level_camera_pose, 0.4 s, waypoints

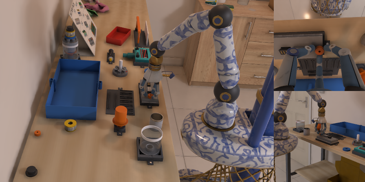R 157 934 1372, -1 100 0, -49 -1 -87, 30, tips 0 -23 146, 20 11 146, -20 11 147. Base. Camera 994, 5 56 83, 100 -9 0
R539734593499600500451499413030t500500500i500500500m500500500 B500500500

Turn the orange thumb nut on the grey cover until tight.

R539734593500600500530500405030m500500499
